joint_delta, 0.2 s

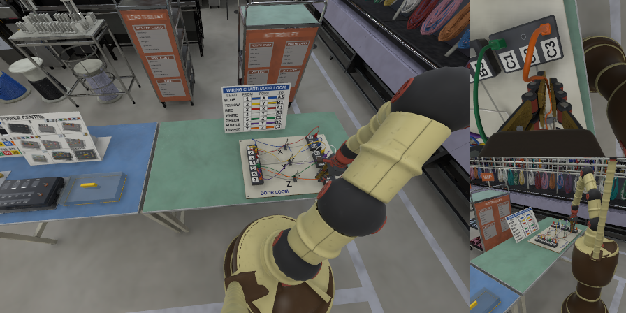R joints 52 25 13 118 5 25 54, 326 -365 67, 2 3 -100, -93 36 0, 6. Torso joints 281. Base. Head -13 57. Camera 43 171 899, 53 -12 -84, -22 -98 0

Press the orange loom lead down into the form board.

R500500500500500500500524 B500500500
